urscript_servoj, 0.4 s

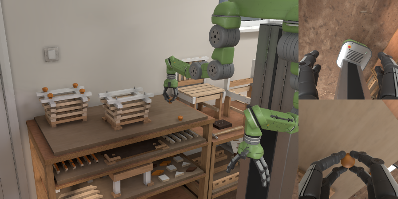R joints 93 2 62 29 142 114 -83, 54 -679 111, 0 0 -100, -67 74 0, 7, tips 19 -12 145, 18 11 146, -18 9 145, -18 -9 145. L joints -2 -34 13 129 127 139 -121, 264 190 89, 0 0 -100, 34 -94 0, 126, tips 18 74 147, 18 -74 147, -18 -74 147, -18 74 147. Torso joints 783. Base. Camera 1137 894 770, -48 -82 -33, -86 50 1
servoj([1.6244, 0.0362, 1.0861, 0.5103, 2.4843, 1.9916, -1.4499]) # right
rq_move(240) # right
set_thumb([0.019, -0.012, 0.145]) # right
set_index([0.018, 0.011, 0.146]) # right
set_middle([-0.018, 0.009, 0.145]) # right
set_ring([-0.018, -0.009, 0.145]) # right
servoj([-0.0353, -0.5851, 0.2303, 2.2455, 2.2143, 2.4233, -2.1103]) # left
rq_move(0) # left
set_thumb([0.018, 0.074, 0.147]) # left
set_index([0.018, -0.074, 0.147]) # left
set_middle([-0.018, -0.074, 0.147]) # left
set_ring([-0.018, 0.074, 0.147]) # left
set_torso([0.783])
set_base([0.000, 0.000, 0.0000])

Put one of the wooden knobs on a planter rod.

servoj([1.5323, -0.1018, 1.2939, 0.5211, 2.4130, 2.1215, -1.7404]) # right
rq_move(255) # right
set_thumb([0.019, -0.005, 0.142]) # right
set_index([0.018, -0.001, 0.141]) # right
set_middle([-0.018, 0.001, 0.142]) # right
set_ring([-0.018, 0.002, 0.141]) # right
